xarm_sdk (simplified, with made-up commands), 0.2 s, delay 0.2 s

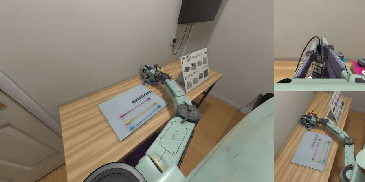R 856 -526 126, 100 7 0, 7 -100 2, 11. Base. Head -32 41. Camera 228 -44 526, 64 -39 -66, -52 -85 0
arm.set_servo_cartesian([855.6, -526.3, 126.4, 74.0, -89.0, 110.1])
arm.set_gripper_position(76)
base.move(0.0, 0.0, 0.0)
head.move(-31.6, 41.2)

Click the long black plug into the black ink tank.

arm.set_servo_cartesian([855.9, -526.1, 125.1, 62.5, -88.6, 121.6])
arm.set_gripper_position(51)
base.move(0.0, -0.2, 0.0)
